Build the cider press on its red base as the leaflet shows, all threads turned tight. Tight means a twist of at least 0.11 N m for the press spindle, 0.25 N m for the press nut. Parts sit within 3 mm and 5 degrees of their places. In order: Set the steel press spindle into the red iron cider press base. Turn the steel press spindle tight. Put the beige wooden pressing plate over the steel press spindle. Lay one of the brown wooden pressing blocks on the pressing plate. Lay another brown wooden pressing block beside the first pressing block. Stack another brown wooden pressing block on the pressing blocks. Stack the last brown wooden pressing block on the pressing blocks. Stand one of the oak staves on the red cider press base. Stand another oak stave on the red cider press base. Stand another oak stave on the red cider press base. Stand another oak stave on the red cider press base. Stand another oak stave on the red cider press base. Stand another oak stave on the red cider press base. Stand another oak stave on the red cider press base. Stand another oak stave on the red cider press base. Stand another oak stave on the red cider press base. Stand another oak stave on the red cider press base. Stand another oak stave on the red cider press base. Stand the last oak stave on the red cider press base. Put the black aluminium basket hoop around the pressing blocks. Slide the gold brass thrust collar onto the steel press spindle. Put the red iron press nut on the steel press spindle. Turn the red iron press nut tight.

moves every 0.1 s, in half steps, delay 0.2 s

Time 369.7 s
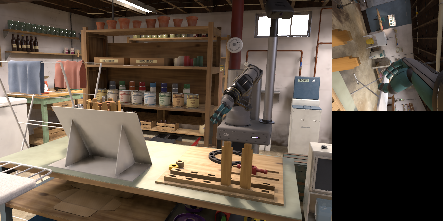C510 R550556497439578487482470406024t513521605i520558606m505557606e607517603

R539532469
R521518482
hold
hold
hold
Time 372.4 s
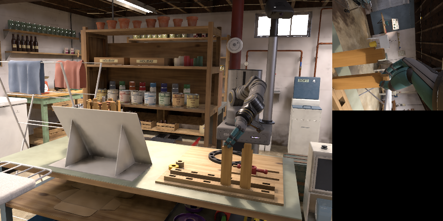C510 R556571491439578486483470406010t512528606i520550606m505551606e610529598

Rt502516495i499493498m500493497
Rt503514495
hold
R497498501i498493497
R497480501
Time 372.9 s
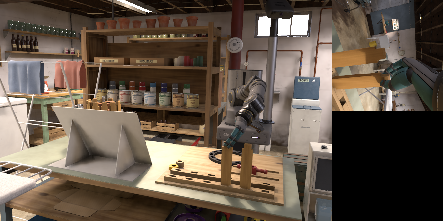C510 R556571492439578486483470406008t512530604i520550606m506551606e610529598

R494460504
R479448518
R457446536
R426452563
R401456585500502500500
R383458606501504498500
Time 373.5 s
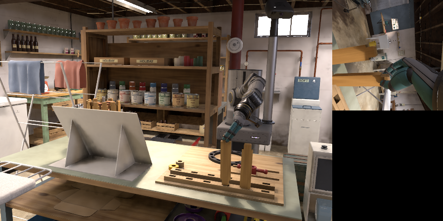C510 R551563496439578486483470406008t513530604i520550605m506550605e608521601

R374462618501506498500
R371464626501506498500
R373466628503508499500
R376466632503508499500
R377464634503510497500
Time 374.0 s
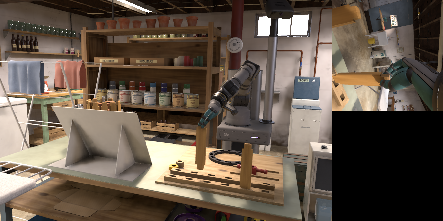C510 R530557515439578488481470406008t513530604i520550605m506550605e601506612

R379462635503510497500
R379462635503510497500
R378462632503510499500
R375464629503512499500
R367470620503512499500
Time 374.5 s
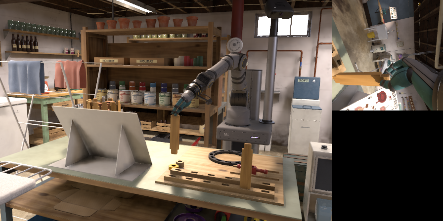C510 R504550543440580493474473407008t513530604i520550605m506550605e587496627

R357478612503512497500
R347484604503514497500
R344490603503514497500
R345490605503516497500
R351490612503516497500
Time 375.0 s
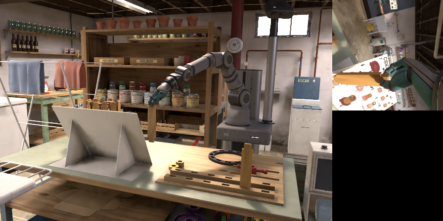C510 R480546562441580500467475409008t513530604i520550605m506550605e571499639

R367486626503516497500
R388484640504516499500
R419480658504518499500
R449478669504516499500
R478478677503516497500
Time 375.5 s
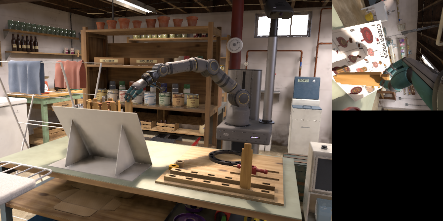C510 R454544586443582508457478412008t513530604i520550605m506550605e558509646

R494482681503514497500
R497484680503514497500
R489490677503512497500
R472496666505512498500
R456502650505512498500
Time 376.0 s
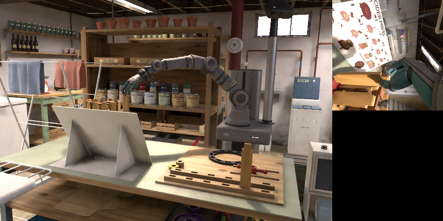C510 R449540624445582516447481417008t513530604i520550605m506550605e561503662

R449510624505512498500
R449518599503512499500
R452530561503510499500
R456538529503508499500
R459538502503506499500
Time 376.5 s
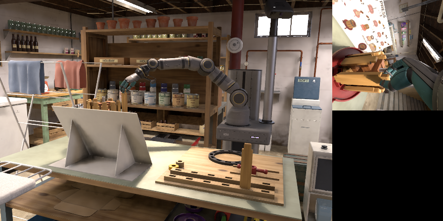C510 R441542646448582521442484420008t513530604i520550605m506550605e556510669

R467532492
R478520490
R488510493
R495504496
hold
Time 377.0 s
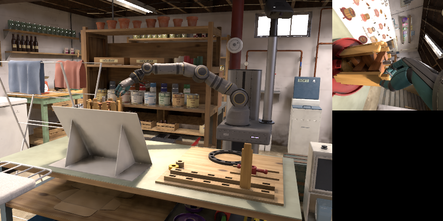C510 R434548648449583524439485422008t513530604i520550605m506550605e550518666

hold
hold
hold
hold
R503498497
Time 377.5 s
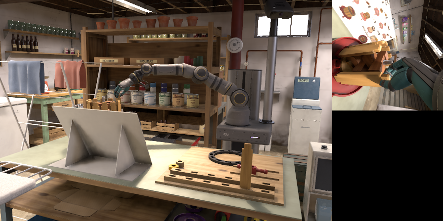C510 R434548648449583524439485422008t513530604i520550605m506550605e550518665

hold
Rt500513495i500494498m499494497
hold
hold
hold
hold
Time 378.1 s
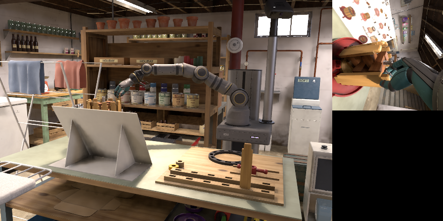C510 R434548648449583524439485422008t513529604i521550605m505550605e550518666

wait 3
R494500494499498502500
R489500490497496503500
R485502488
R488502491497496503500
R492502493
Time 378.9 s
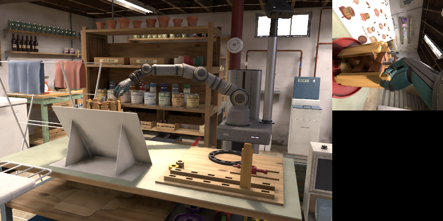C510 R432548646448582522440483422008t513529604i521550605m505550605e549520665

R497502497
R499506497t502514495
R501508498
R500512500
R501514498
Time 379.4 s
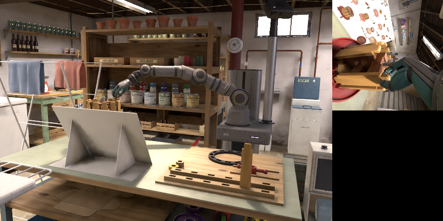C510 R432549646447582521441482421008t513529604i521550605m505550605e548522665

hold
R501506498
hold
hold
R501506498
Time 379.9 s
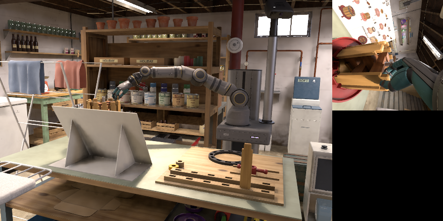C510 R432551646447582521441482421008t513529604i521550605m505550605e548522665

R501512498t501511497i499495499m500496499
R501516498t500504499i500498499m500499499
R501514498t500499500i500501500m500501500
R501510498t500499500m500501500
R501506498t500498500i500502500m500502500
Rt500498500i500503500m500502500
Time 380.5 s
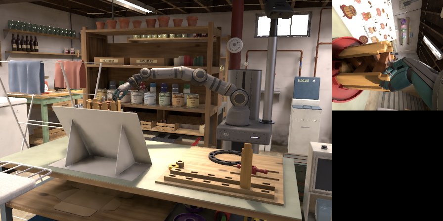C510 R432554646447582521441482421011t513527605i521551605m505551605e548522666

Rt500497500i500504500m500503500
Rt500497500
Rm500502500
hold
Ri499501500
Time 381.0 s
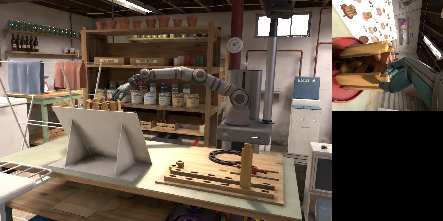C510 R432554646447582521441482421018t513524605i521554605m505555605e548522666

R501496498
R501478498i499501500
R501456498t500498500i500504501m500502500
R504442495i500503500
R511442487
R529456468m500501500
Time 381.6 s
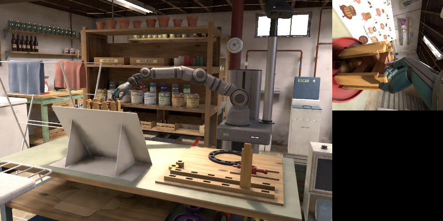C510 R432549646447582521441482421022t513522605i520557605m505556605e548522665

R549474446
R577490417498498499500
R598500393495498496500
R613508377494494494500
R620512369492494493500
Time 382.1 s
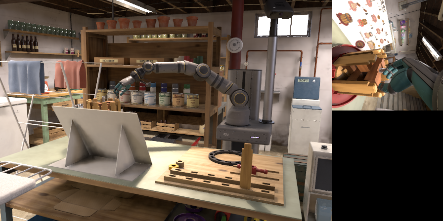C510 R439544637447582521442482421023t513522605i520558605m505557605e556508664

R620516367491492490500
R621518365489490490500
R619518365490488488500
R617518364488488487500
R617516364488488487500
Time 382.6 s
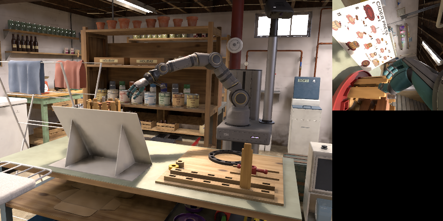C510 R462547612450585513444480419023t513522605i520558605m505557605e570495657

R617516364486488486500
R617516364486486486500
R617518364486486486500
R617518364486486486500
R617516364486486486500
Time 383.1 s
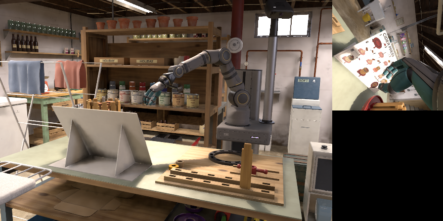C510 R485550585456590502449477417023t513522605i520558605m505557605e579491650

R617516364486486484500
R617516364485486484500
R617516364484486486500
R617514366484486486500
R617514366486486486500
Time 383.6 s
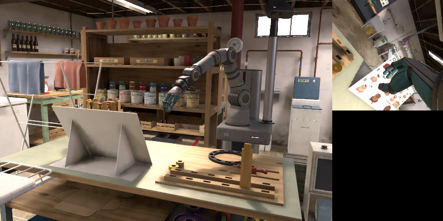C510 R510554556466593488455473415023t513522605i520558605m505557605e584491641

R617516366486486486500
R617516364485486488500
R617516364487486489500
R619514365487488489500
R619514365487488489500
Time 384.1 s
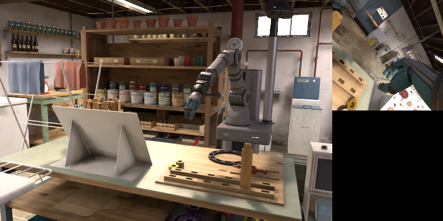C510 R530556532475594478460469414023t513522605i520558605m505557605e588495629

R619514365489490490500
R617516366488490491500
R613514371492492493500
R605514381493494495500
R591512397494496498500
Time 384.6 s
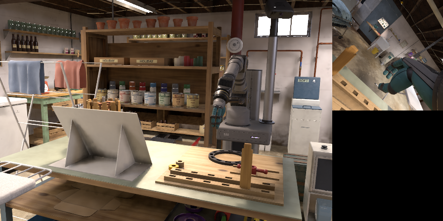C510 R555560503484594469464465413023t513522605i520558605m505557605e595505613

R578510413
R558506434
R540504453
R523502472
hold
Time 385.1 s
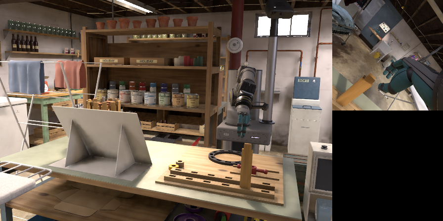C510 R570561487486593467465464413023t513522605i520558605m505557605e601519602

hold
hold
hold
hold
hold
hold
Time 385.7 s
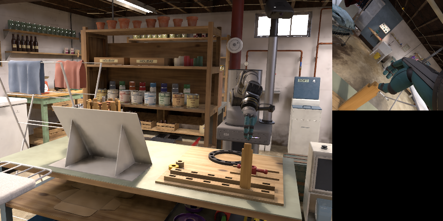C510 R572562485486593467465464414023t513522605i520558605m505557605e601522601

hold
R497498503
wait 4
R499512504501500498500
R498524506
R498536506
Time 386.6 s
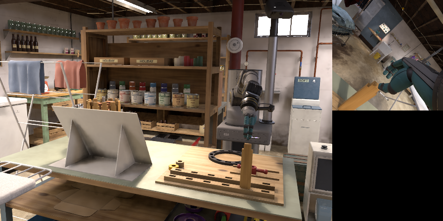C510 R571562485486593467465464414023t513522605i520558605m505557605e601521601

R499540504t500503500i500498500m500498500
R499538502t500506500i500496500m500496500
R499530502m500496500
R497518501t500505500i500496500m500495500
R497510501t500505500i500496500m500495500
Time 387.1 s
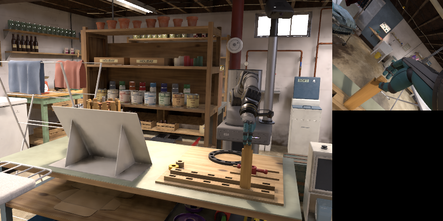C510 R572569486487593467465464414015t513526605i520555605m505554605e602522600

Rt500505500i500496500m500495500
Rt500500499i500496500m500501500
Rt500504499i500499500m500498499
Rt501510497i499497499m500495498
Rt501515495i499495498m499492497
hold
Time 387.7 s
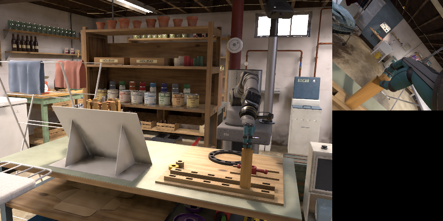C510 R571570486487593467465464414010t513530605i520552606m506552606e602522600

Ri499493497m499492496
hold
R497488501i499493498
R497470501
R492454510
R482448527
R463450555501504498500
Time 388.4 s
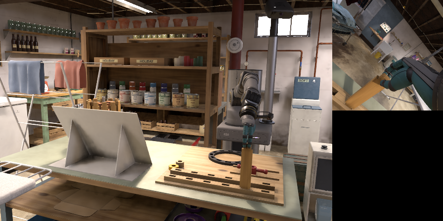C510 R571568486487593467465465413008t513531604i520551605m505551605e601521601

R444456584501510498500
R428462610503518497500
R415470629504526495500
R409476639506532494500
R406482642506536494500
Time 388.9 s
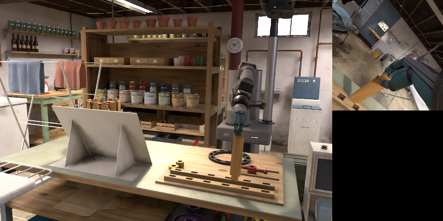C510 R561559501485594469458465416008t513530604i520551605m505550605e601506611

R405486644506540494500
R403488644506540494500
R407490641506538494500
R410492631506532494500
R422492616504526495500
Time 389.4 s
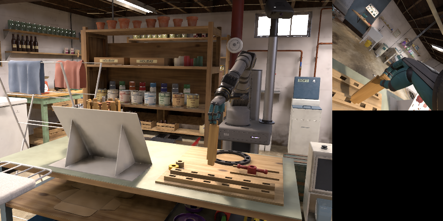C510 R543556528482595476438470428008t513530604i520551605m505550605e604495624

R432494599503518497500
R446494578503512499500
R460496558m500494498
R474496537
hold
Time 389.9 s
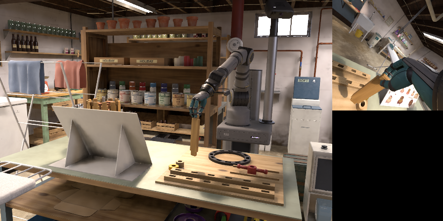C510 R531555547482596480429473435008t513530604i520551605m505550605e602490633

hold
R497500503
hold
hold
hold
hold
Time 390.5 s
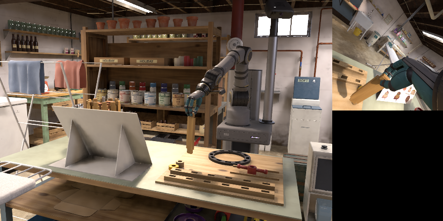C510 R529555550481596480428473436008t513530604i520551605m505551605e601489634

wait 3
B500497500
B499487500
R498502499 B497473500
B496459499
B495448499
R496500501 B495440500
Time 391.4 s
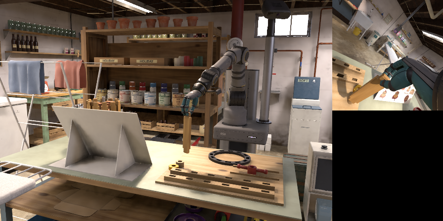C510 R520555554481596480428473436008t513530604i520551605m505551605e592490639

B494437500
B494438499
B495443499
B496452500
B497463500
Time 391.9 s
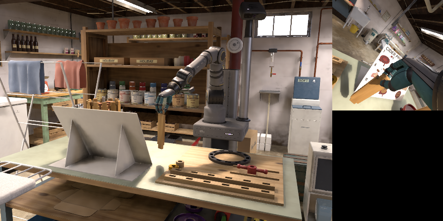C510 R489556570481596480428473436008t513530604i520551605m505551605e564490653

B498477500
hold
hold
hold
hold
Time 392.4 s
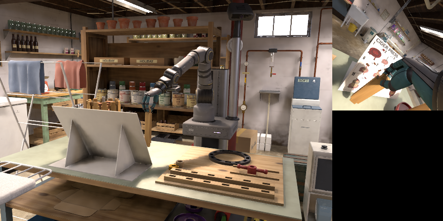C510 R482556573481596480428473436008t513530604i520551605m505551605e555490658

hold
hold
hold
R489494519
R476486542500502500500
R457476578501508498500
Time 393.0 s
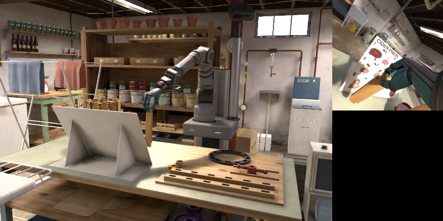C510 R482555574481596480428473436008t513530604i520551605m505551605e555489658

R442468607501516496500
R430462628504524495500
R424460640504530495500
R419460647506534494500
R418462649506538494500i499493497m500494498
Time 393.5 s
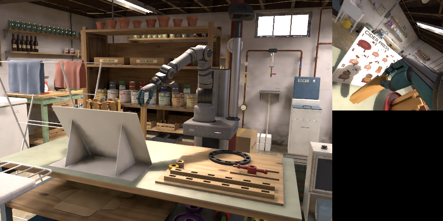C510 R470549596481597484420475445008t513530604i520551605m505551605e553486669

R416466650506540494500
R412472649506540494500
R412484638506534496500
R411498623506528496500
R418512598503520497500
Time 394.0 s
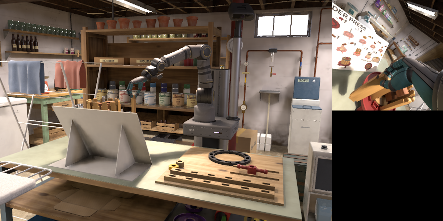C510 R454544624482598492408480465008t513530604i520550604m506551605e553485676

R424518575503514499500
R439520552
R451516535
R470510519500502500500
hold
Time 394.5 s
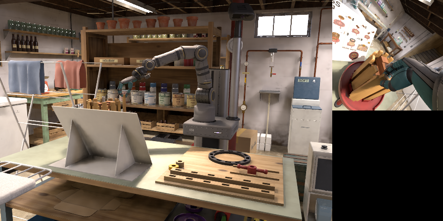C510 R442546637483598494406482472008t513530604i520550604m506551605e547487671

hold
hold
hold
hold
hold
